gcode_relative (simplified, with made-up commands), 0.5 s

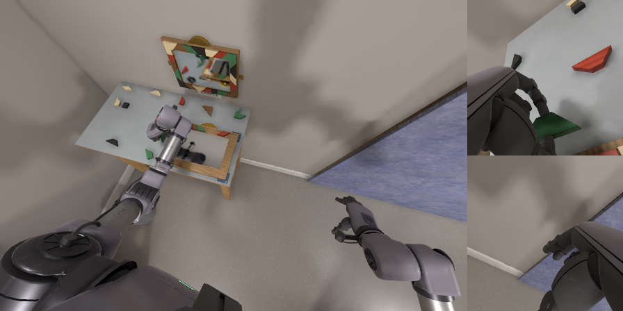R 396 -305 140, 0 0 -100, 100 0 0, 96, tips 15 -12 123, 26 105 124, 5 106 125, -16 106 122, -40 102 103. L 433 524 39, 0 0 -100, 35 -94 0, 12, tips 15 -26 108, 22 -63 110, 5 -45 63, -12 -42 56, -28 -39 52. Base. Head 25 67. Camera 213 25 757, 35 17 -92, 42 -91 0

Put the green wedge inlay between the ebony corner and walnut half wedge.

T2 G91 G1 X0.0 Y0.0 Z0.0 A0.0 B0.0 C0.5 S0.0
T2 M100 (thumb) 0.9 0.3 -0.3
T2 M100 (index) 0.0 0.2 -1.0
T2 M100 (ring) -0.1 -1.0 0.1
T2 M100 (little) -0.2 -0.9 -0.9
M100 (base) -19.0 -28.1 -0.1
